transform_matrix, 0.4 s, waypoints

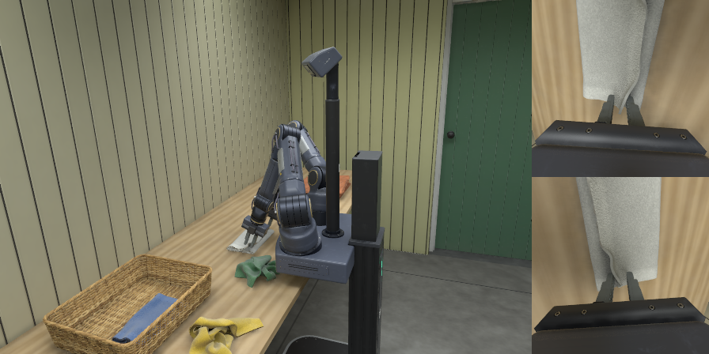R 371 -227 841, 37 1 -93, 93 1 37, 22. L 366 -32 840, 37 0 -93, -93 -1 -37, 21. Base. Camera -357 1399 1612, 38 -88 -28, -92 -39 -5
right matrix: -0.011 0.929 0.371 0.371 1.000 0.009 0.006 -0.227 0.003 0.371 -0.929 0.841; gripper: 0.022
left matrix: 0.008 -0.927 0.375 0.366 -1.000 -0.007 0.002 -0.032 0.001 -0.375 -0.927 0.840; gripper: 0.021
base: 0.000 0.000 0.000

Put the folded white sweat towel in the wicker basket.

right matrix: -0.025 0.965 0.260 0.339 1.000 0.024 0.010 -0.229 0.003 0.260 -0.966 0.850; gripper: 0.030
left matrix: 0.023 -0.965 0.261 0.333 -1.000 -0.022 0.005 -0.032 0.002 -0.261 -0.965 0.851; gripper: 0.030
